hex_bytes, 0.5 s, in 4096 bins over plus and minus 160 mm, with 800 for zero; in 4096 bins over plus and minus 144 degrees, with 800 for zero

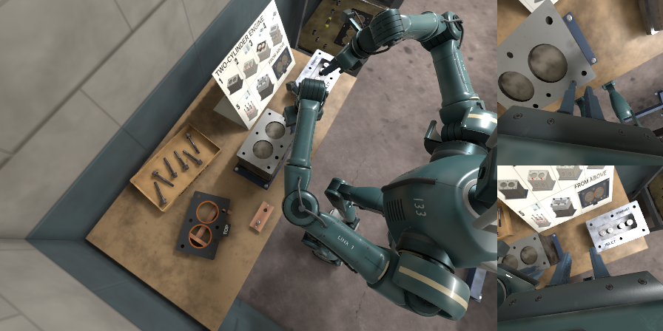R 253 612 532, -31 91 26, 66 1 75, 34. L 161 737 382, 0 100 0, 98 0 22, 18. Base. Camera 898, -1 95 32, 100 1 0

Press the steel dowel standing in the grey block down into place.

800800800800800800AFC7EE7FF9357FD7FB800D65800800800
